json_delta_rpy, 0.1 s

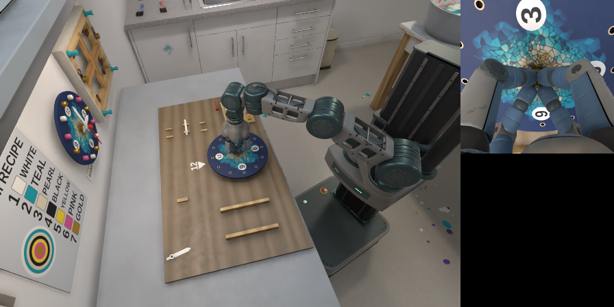R 479 -276 69, 0 0 -100, -40 92 0, 6, tips 0 -13 154, 13 0 155, 0 13 154, -13 0 154. Base. Camera 786 300 839, -27 -57 -77, -87 50 -6

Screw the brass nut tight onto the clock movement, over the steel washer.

{"arm": {"rotation": {"roll": -0.1, "pitch": 0.0, "yaw": -8.6}, "grip": 0.00}}
